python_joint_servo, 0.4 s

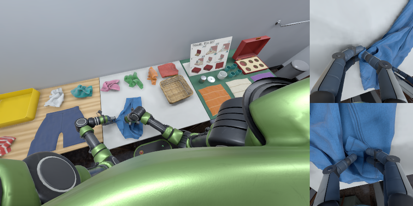R joints -43 -4 99 23 -62 142, 360 89 807, 0 0 -100, -24 -97 0, 21, tips 0 -20 145, 12 18 147, -12 19 146. L joints 29 -5 93 62 -102 74, 427 243 808, 17 -37 -91, 14 -91 39, 0, tips 0 4 145, 12 -4 147, -12 -4 147. Torso joints 673. Base. Camera 92 -16 1658, 42 -12 -90, -27 -96 0
right.servo_j([-0.748, -0.072, 1.731, 0.404, -1.081, 2.477])
right.gripper.move(0.021)
right.move_thumb(0.000, -0.020, 0.145)
right.move_index(0.012, 0.018, 0.147)
right.move_middle(-0.012, 0.019, 0.146)
left.servo_j([0.513, -0.096, 1.621, 1.084, -1.784, 1.290])
left.gripper.move(0.000)
left.move_thumb(0.000, 0.004, 0.145)
left.move_index(0.012, -0.004, 0.147)
left.move_middle(-0.012, -0.004, 0.147)
torso.move(0.673)
base.move(0.000, 0.000, 0.000)

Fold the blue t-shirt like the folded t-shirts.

right.servo_j([-0.752, -0.064, 1.725, 0.402, -1.080, 2.482])
right.gripper.move(0.005)
right.move_thumb(0.000, -0.011, 0.145)
right.move_index(0.012, 0.009, 0.147)
right.move_middle(-0.012, 0.012, 0.146)
left.move_thumb(0.000, -0.023, 0.128)
left.move_index(0.012, 0.020, 0.134)
left.move_middle(-0.012, 0.017, 0.134)
